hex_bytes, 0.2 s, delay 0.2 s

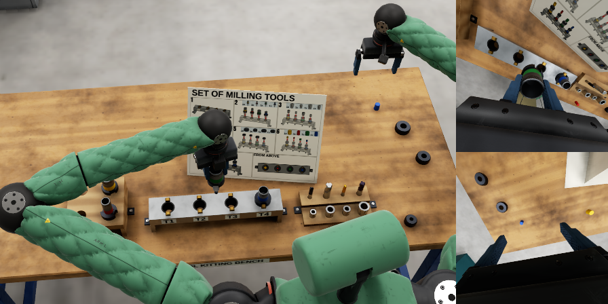R 456 1365 1265, 0 100 0, -100 0 -5, 110. L -36 1385 899, 0 100 0, 95 0 31, 40. Base. Camera 2426, 0 82 57, 100 0 0

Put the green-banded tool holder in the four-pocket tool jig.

7FF7FD8018008008000007D68449C97FC819788FFB800800800
